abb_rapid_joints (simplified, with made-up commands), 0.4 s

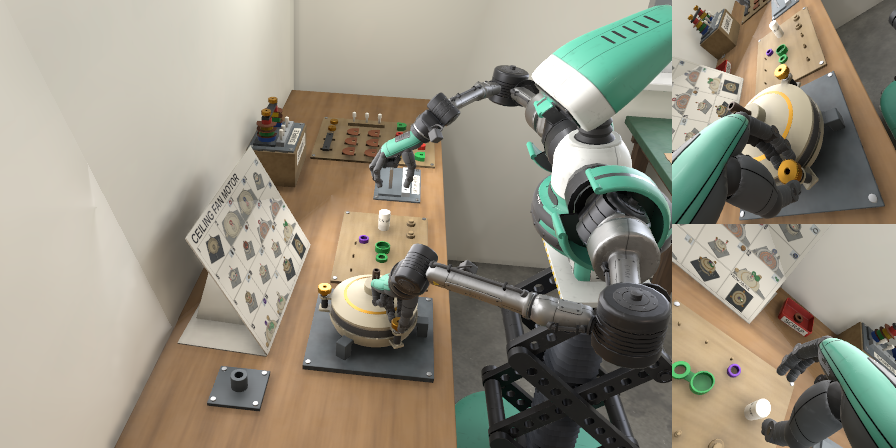R joints 97 75 -84 136 61 -76 63, 442 -209 151, 0 1 -100, 100 1 0, 51, tips 15 14 124, 23 80 125, 6 80 125, -10 40 66, -22 39 60. L joints 121 86 -118 116 117 -61 -53, 412 276 103, 0 2 -100, -29 96 2, 19, tips 15 -29 124, 24 -64 125, 5 -62 125, -10 -42 56, -22 -41 51. Torso joints 234. Base. Camera 455 1283 926, 7 -85 -52, -99 -10 3
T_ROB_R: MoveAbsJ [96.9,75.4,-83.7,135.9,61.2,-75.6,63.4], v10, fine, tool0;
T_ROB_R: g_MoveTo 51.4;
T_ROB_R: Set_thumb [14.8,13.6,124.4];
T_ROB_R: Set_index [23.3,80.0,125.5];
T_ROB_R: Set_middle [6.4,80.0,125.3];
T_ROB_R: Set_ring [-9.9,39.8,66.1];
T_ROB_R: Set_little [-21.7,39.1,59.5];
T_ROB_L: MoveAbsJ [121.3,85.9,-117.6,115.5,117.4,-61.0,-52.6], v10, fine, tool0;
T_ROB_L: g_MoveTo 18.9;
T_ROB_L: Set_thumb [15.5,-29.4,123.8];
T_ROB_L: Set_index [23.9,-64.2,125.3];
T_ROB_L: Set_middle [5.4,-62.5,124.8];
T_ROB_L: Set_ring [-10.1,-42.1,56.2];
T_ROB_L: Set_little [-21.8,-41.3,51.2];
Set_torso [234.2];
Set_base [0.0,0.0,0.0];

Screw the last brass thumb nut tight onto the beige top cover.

T_ROB_R: MoveAbsJ [96.7,75.4,-83.8,135.8,61.0,-75.4,63.4], v10, fine, tool0;
T_ROB_R: g_MoveTo 51.2;
T_ROB_R: Set_thumb [14.8,14.1,124.4];
T_ROB_R: Set_index [23.3,79.6,125.5];
T_ROB_R: Set_middle [6.3,79.3,125.4];
T_ROB_R: Set_ring [-9.9,39.8,65.8];
T_ROB_R: Set_little [-21.6,39.1,59.1];
T_ROB_L: MoveAbsJ [115.8,65.2,-116.0,96.5,132.2,-87.3,-102.6], v300, fine, tool0;
T_ROB_L: g_MoveTo 4.2;
T_ROB_L: Set_thumb [16.3,-45.9,118.5];
T_ROB_L: Set_index [22.5,-54.8,122.2];
T_ROB_L: Set_middle [6.1,-55.3,121.9];
T_ROB_L: Set_ring [-10.7,-42.6,55.7];
T_ROB_L: Set_little [-21.3,-40.9,51.6];
Set_torso [235.1];
